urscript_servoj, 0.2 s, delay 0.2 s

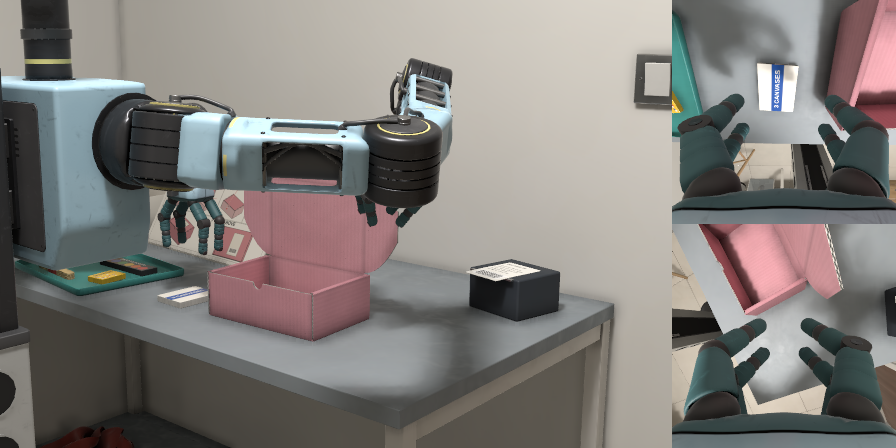R joints 82 58 -69 97 -76 88 -118, 501 -208 212, 4 39 -92, 93 -36 -11, 35, tips 19 -26 131, 19 25 131, -19 25 131, -19 -25 131. L joints 67 52 -67 114 -101 99 -29, 435 193 114, 0 -1 -100, 5 -100 1, 83, tips 19 50 131, 19 -49 131, -19 -49 132, -19 49 131. Torso joints 648. Base. Camera -595 -1122 485, 72 67 -20, 68 -73 0
servoj([1.4309, 1.0054, -1.2090, 1.6862, -1.3351, 1.5329, -2.0565]) # right
rq_move(176) # right
set_thumb([0.019, -0.026, 0.131]) # right
set_index([0.019, 0.025, 0.131]) # right
set_middle([-0.019, 0.025, 0.131]) # right
set_ring([-0.019, -0.025, 0.131]) # right
servoj([1.1694, 0.9034, -1.1770, 1.9836, -1.7712, 1.7250, -0.5099]) # left
rq_move(65) # left
set_thumb([0.019, 0.050, 0.131]) # left
set_index([0.019, -0.049, 0.131]) # left
set_middle([-0.019, -0.049, 0.132]) # left
set_ring([-0.019, 0.049, 0.131]) # left
set_torso([0.648])
set_base([0.000, 0.000, 0.0000])

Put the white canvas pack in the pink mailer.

rq_move(175) # right
set_index([0.019, 0.026, 0.131]) # right
set_middle([-0.019, 0.025, 0.132]) # right
set_ring([-0.019, -0.025, 0.132]) # right
servoj([1.1486, 0.9292, -1.1846, 1.9848, -1.7838, 1.7036, -0.5436]) # left
rq_move(63) # left
set_index([0.019, -0.050, 0.131]) # left
set_middle([-0.019, -0.049, 0.131]) # left
set_ring([-0.019, 0.050, 0.131]) # left
set_base([0.000, 0.000, -0.0003])
